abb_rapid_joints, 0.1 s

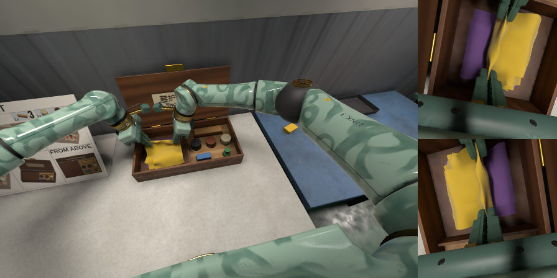R joints 86 10 -97 68 -104 70 -55, 537 36 868, -1 36 -93, 100 1 -1, 4. L joints 77 34 -83 81 112 -83 -23, 543 139 868, 0 -32 -95, -100 0 0, 4. Torso joints 320. Base. Head -12 52. Camera 147 -16 1349, 60 -13 -79, -21 -98 0
T_ROB_R: MoveAbsJ [85.6,9.8,-97.0,67.8,-104.5,70.3,-54.7], vmax, fine, tool0;
T_ROB_R: g_MoveTo 3.7;
T_ROB_L: MoveAbsJ [77.4,34.3,-82.7,81.0,111.5,-82.9,-22.5], vmax, fine, tool0;
T_ROB_L: g_MoveTo 3.5;
Set_torso [320.1];
Set_base [0.0,0.0,0.0];
Set_head [-12.0,52.1];

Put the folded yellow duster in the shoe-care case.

T_ROB_R: MoveAbsJ [83.7,6.2,-96.8,58.1,-102.7,70.1,-61.3], vmax, fine, tool0;
T_ROB_R: g_MoveTo 0.0;
T_ROB_L: MoveAbsJ [76.0,30.7,-82.0,73.2,110.8,-81.9,-27.3], vmax, fine, tool0;
T_ROB_L: g_MoveTo 0.0;
Set_base [0.2,0.1,0.0];
